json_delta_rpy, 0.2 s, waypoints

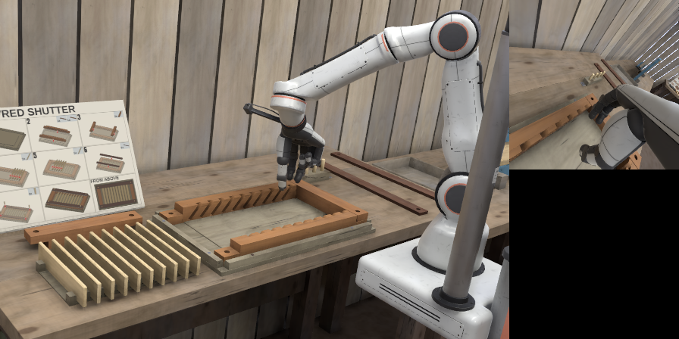R 530 98 110, 1 0 -100, 42 -91 0, 59, tips 21 26 177, 34 107 178, 9 107 178, -14 57 94, -30 55 84. Base. Camera -683 1324 725, 70 -63 -33, -64 -76 11

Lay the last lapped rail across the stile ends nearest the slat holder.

{"arm": {"position": {"x": 15.2, "y": 41.2, "z": 5.3}, "rotation": {"roll": 0.5, "pitch": -0.2, "yaw": 8.7}, "grip": 0.44, "thumb": {"thumb_x": 0.1, "thumb_y": -0.3, "thumb_z": 0.0}, "index": {"index_x": 0.0, "index_y": -0.1, "index_z": 0.0}, "middle": {"middle_x": 0.0, "middle_y": 0.3, "middle_z": -0.1}, "ring": {"ring_x": 0.0, "ring_y": 0.0, "ring_z": -0.5}, "little": {"little_x": 0.4, "little_y": -0.1, "little_z": 0.1}}, "base": {"forward": 0.0, "left": 0.1, "turn_left": 0.0}}
